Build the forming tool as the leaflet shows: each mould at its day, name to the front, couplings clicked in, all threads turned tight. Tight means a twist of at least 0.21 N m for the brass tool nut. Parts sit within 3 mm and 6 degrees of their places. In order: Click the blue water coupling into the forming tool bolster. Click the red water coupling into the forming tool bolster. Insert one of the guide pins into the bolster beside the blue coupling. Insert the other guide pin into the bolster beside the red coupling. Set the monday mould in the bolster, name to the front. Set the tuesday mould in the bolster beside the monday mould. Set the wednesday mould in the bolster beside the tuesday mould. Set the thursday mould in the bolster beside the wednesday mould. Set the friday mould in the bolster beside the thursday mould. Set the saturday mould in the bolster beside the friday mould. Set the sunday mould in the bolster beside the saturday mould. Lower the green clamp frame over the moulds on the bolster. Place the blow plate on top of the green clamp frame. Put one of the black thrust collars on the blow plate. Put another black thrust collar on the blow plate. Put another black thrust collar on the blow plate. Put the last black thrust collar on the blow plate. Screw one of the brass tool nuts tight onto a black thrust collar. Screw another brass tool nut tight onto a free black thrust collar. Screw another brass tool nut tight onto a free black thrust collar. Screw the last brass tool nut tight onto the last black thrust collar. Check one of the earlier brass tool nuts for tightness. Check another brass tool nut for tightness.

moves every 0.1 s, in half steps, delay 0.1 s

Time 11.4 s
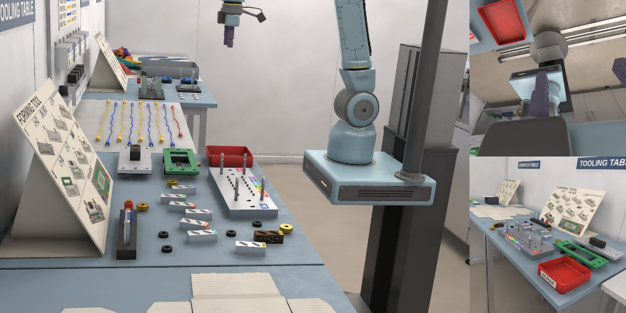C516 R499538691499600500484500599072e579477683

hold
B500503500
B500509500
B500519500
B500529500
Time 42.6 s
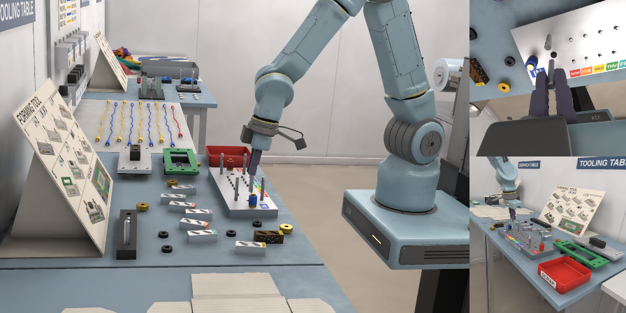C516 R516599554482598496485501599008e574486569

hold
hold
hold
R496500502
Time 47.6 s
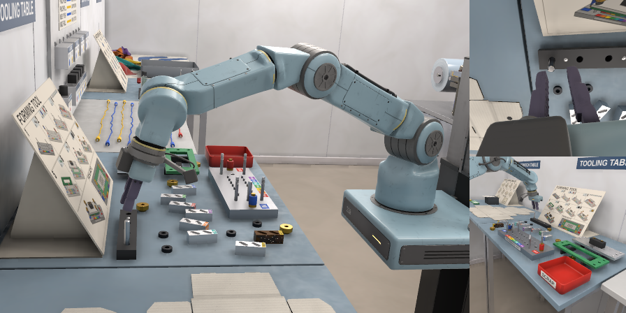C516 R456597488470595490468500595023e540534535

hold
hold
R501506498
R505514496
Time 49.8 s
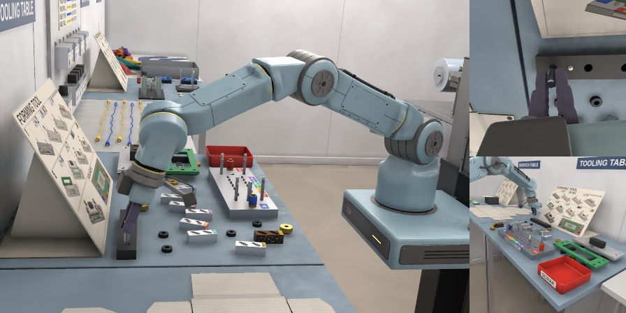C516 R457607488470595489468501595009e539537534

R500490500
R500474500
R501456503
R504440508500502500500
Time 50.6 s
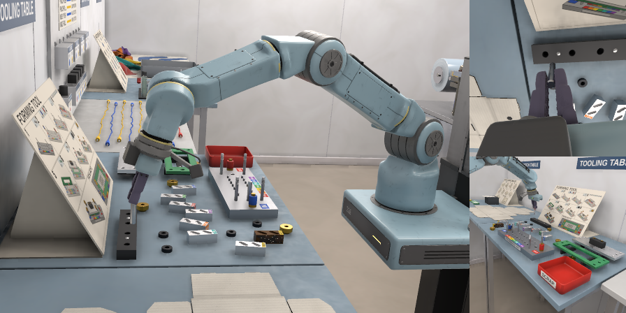C516 R461593497469595491474501596008e546520541

R543502603500518500500
R545504604500518500500
R545506607501518498500
R545506607501518498500
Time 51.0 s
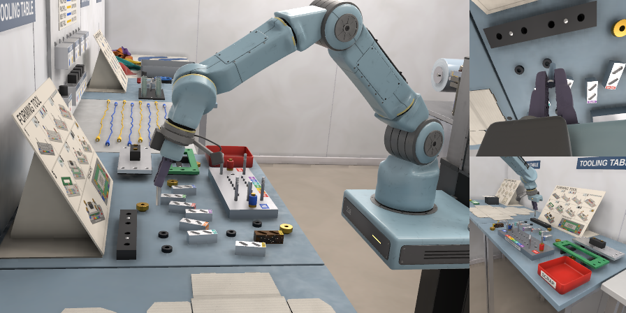C516 R470593519468595495486501599008e554506550

R544506606500518500500
R545504604500518500500
R545504607501520498500
R545506607501520498500
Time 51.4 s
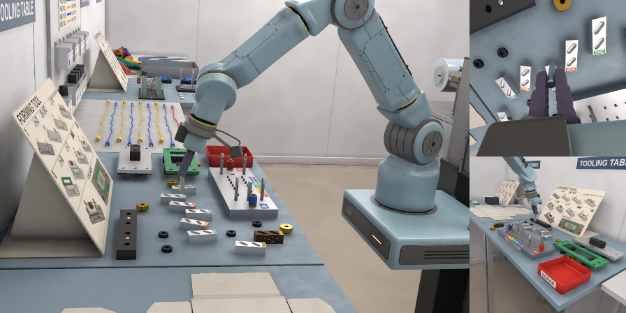C516 R479594540468595498498501600008e559499557

R543506603500518500500
R545506607500518500500
R545504607500518500500
R543506603501518498500
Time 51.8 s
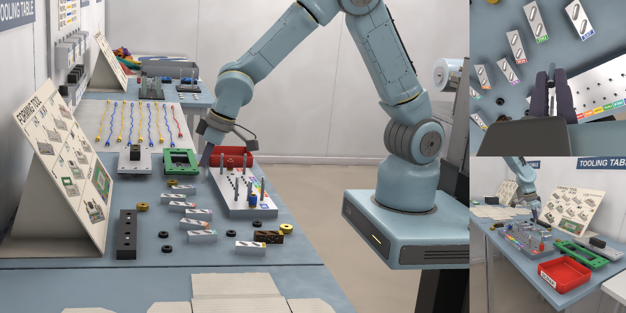C516 R490596566468595503514501599008e565491569

R544506606501518498500
R545504604500518500500
R544506601500518500500
R542510594500516500500
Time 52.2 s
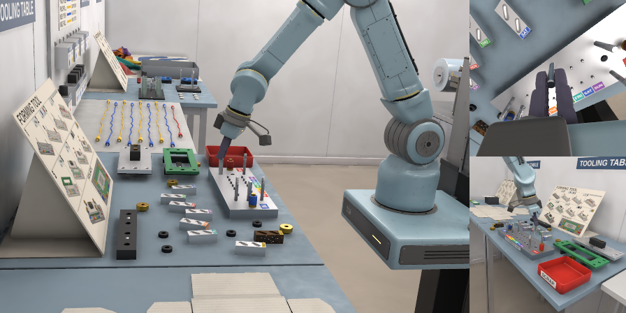C516 R499597589469595508528501596008e569487579

R530516572500512500500
R520520548500510500500
R510518524
R503510509
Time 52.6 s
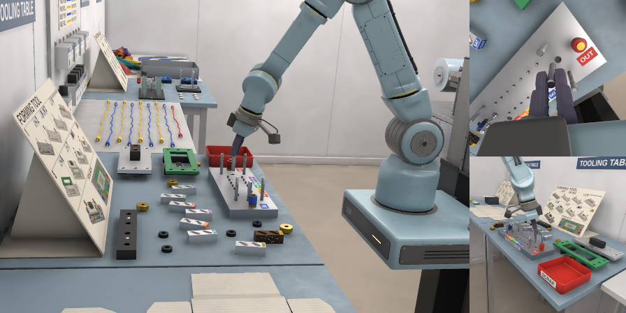C516 R505600602470595510536501593008e568487585

hold
hold
hold
R494500501
R492502504503500499500
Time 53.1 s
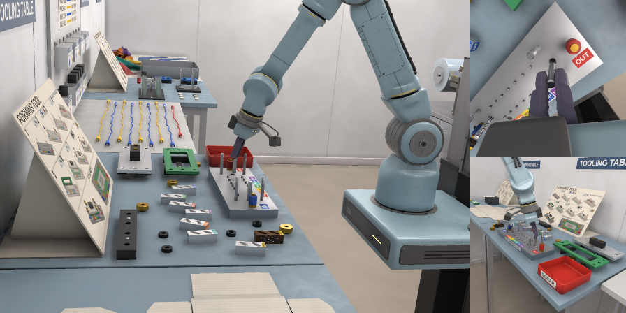C516 R506601603470595510536501593008e568488586

R495504504
R497504501
R500506500
R500510500
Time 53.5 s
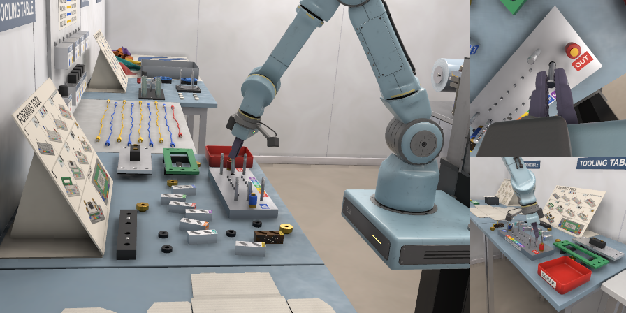C516 R505602604470595512536500593008e567488585

R500510500
R500510500
R500512500
R500514500
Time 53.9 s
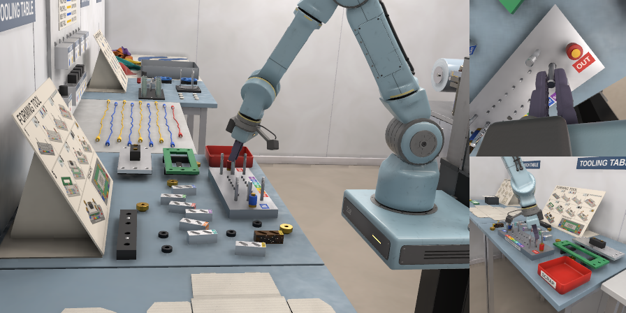C516 R505604603470595511536500593008e565489585

R500514500
R500512500
hold
hold
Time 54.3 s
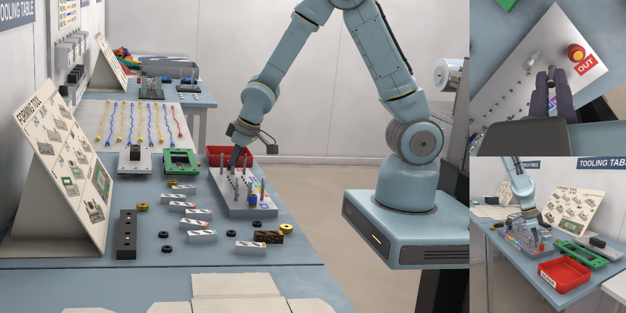C516 R505606603470595512536500593008e563490586

R500500500
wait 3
R500500500500500500540
R500500500500500500540
R500500500500500500540
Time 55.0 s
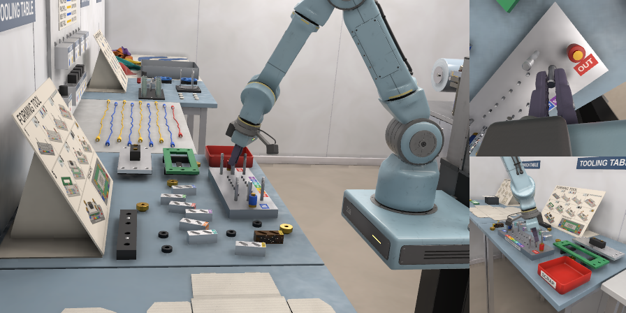C516 R505606603470595512536500593014e563490586

R500500500500500500540
R500500500500500500535
hold
hold
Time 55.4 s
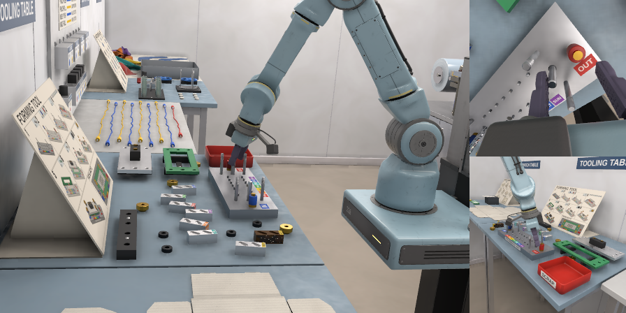C516 R505606603470595512536500593068e563490586

hold
hold
R498492499
R498478496500502500500
R494460488498508499500
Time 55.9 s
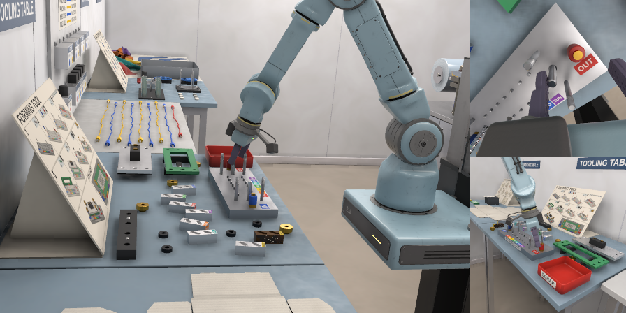C516 R504604603470595512537500593068e565489585

R486446478498516496500
R472450456497530493500e514496449
R458464434494546491500e490512437
R448484420494554488500e470528431
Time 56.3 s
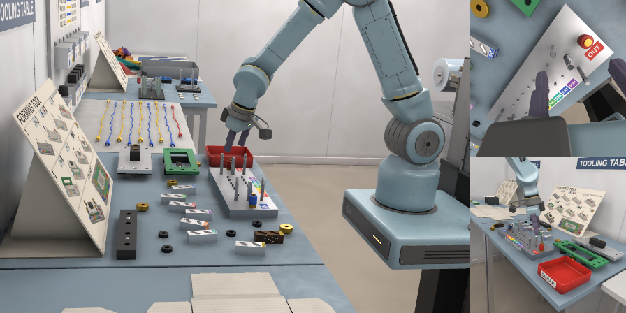C516 R499594594477596514556501583068e568489575

R446498416491558489500e458540430
R445508414490558490500e452548435
R445512414488558492500
R445516414487558494500
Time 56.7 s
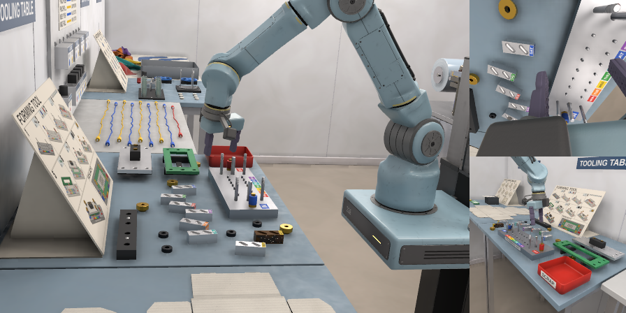C516 R488594578490598514583501556068e561495563

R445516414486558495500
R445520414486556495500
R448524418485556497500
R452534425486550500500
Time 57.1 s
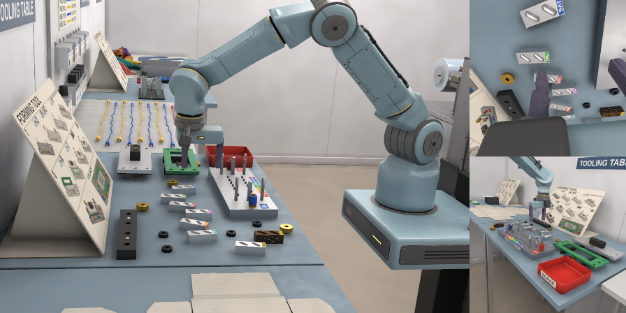C516 R477598559499600507599500515068e550508553

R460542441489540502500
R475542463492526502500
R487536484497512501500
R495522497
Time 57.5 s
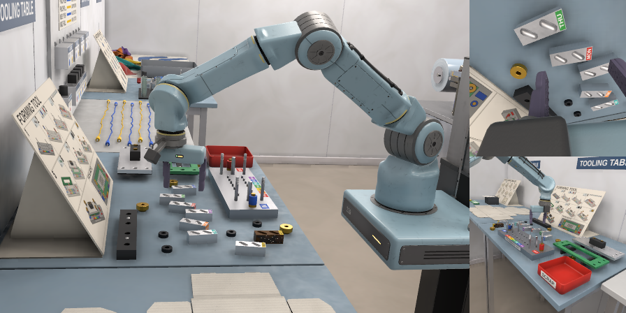C516 R469607548499600500599501488068e542521546

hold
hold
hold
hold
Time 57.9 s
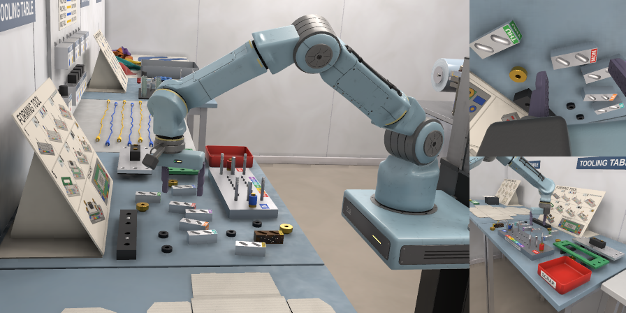C516 R469608548499600500599501489068e542521546

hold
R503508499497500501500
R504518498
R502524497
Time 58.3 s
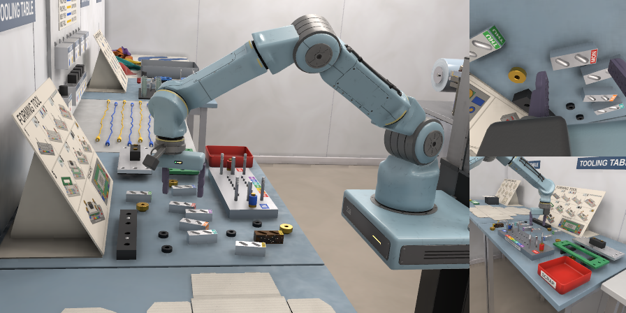C516 R469610547499600499599501489068e542521546

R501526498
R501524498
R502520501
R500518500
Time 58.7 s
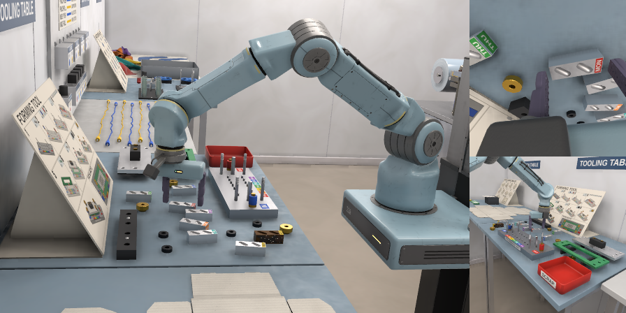C516 R470615547499600499599501489068e541524545

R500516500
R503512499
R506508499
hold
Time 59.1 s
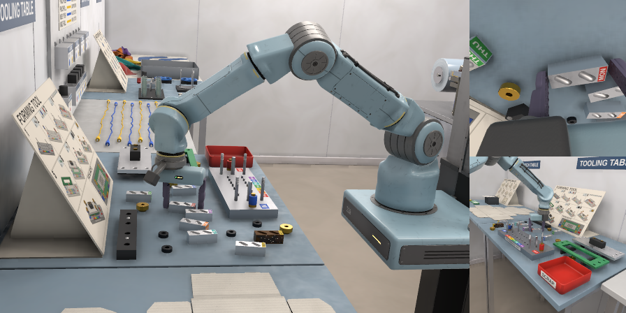C516 R470618547499600499599501489068e540525545

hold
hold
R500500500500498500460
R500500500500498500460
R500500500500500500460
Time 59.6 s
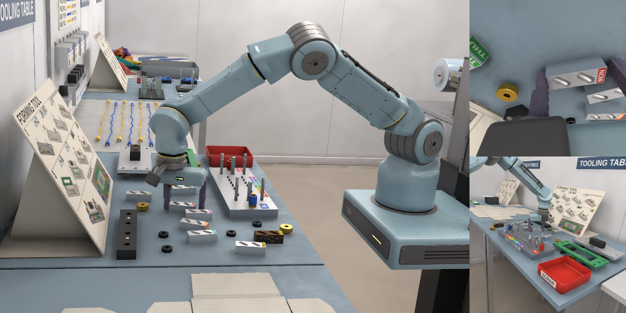C516 R470618547499600499599501490061e540525545

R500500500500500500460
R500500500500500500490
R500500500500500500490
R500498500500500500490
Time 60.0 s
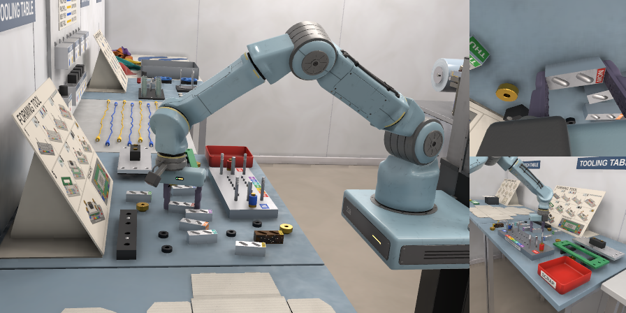C516 R470618547499600499599501489058e540525545

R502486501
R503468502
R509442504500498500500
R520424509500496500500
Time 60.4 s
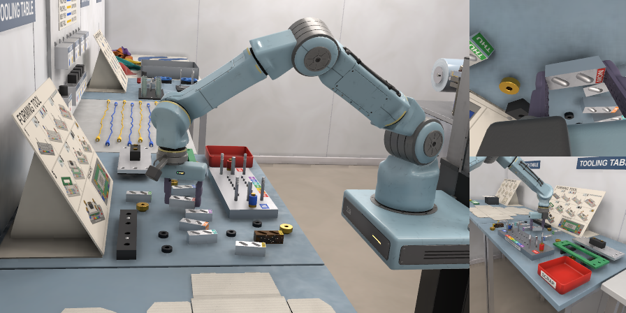C516 R471613547499600499599501490058e541523545

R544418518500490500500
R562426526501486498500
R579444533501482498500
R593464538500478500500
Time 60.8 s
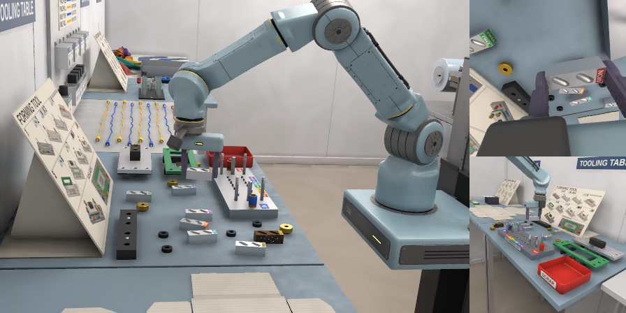C516 R484596553499600499600501500057e555505550

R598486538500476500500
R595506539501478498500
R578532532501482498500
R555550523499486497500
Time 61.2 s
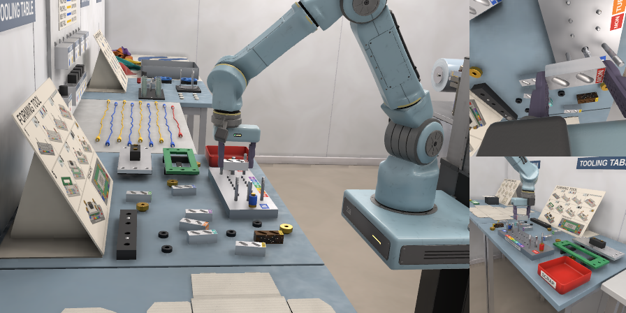C516 R503597560499600499599501516057e566494557

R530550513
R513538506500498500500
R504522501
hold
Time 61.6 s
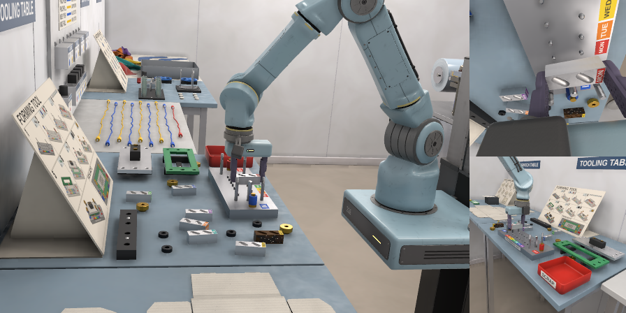C516 R507605562499600499598501519057e564495557

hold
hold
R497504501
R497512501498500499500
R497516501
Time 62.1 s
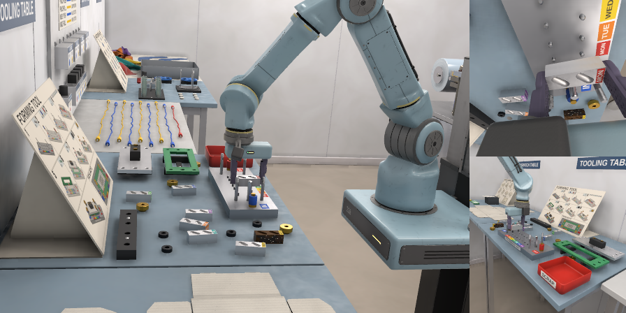C516 R507606562499600499598501519057e562496557

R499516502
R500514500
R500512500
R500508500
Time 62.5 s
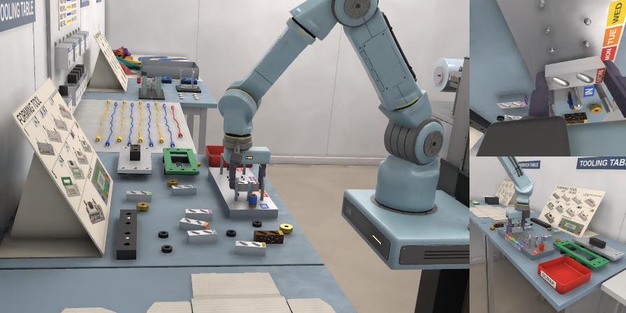C516 R507609562500600498598501519057e561498557

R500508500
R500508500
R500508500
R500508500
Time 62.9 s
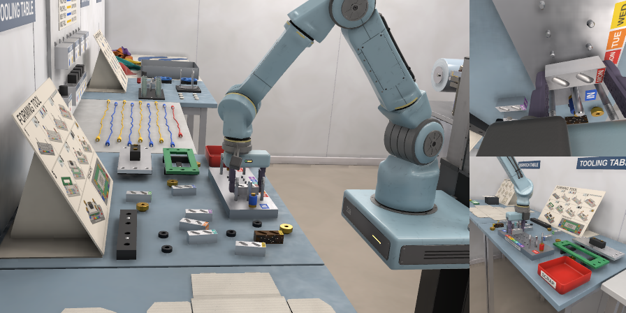C516 R507611562500600498598500519058e559499557

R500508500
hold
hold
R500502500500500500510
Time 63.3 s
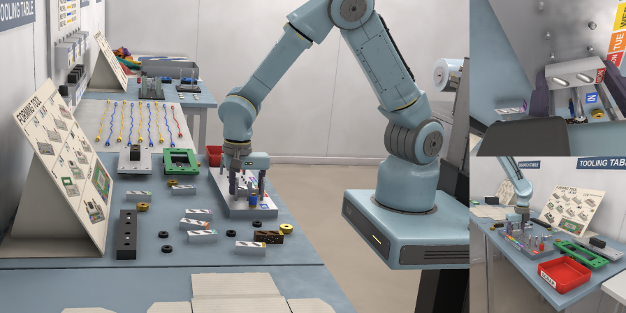C516 R507612562500600498598501519057e559499557

hold
hold
hold
R500496500
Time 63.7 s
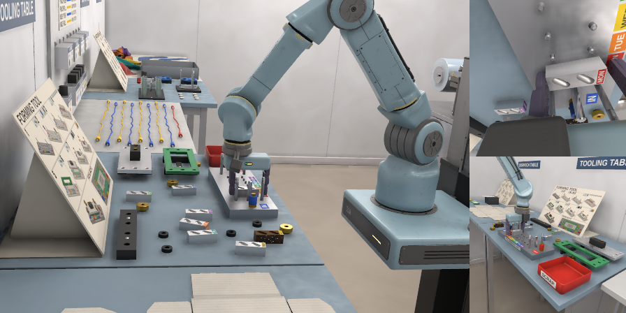C516 R507613562500600498598501519068e559499557

R498486499
R498470499
R495444497
R491426492500502500500
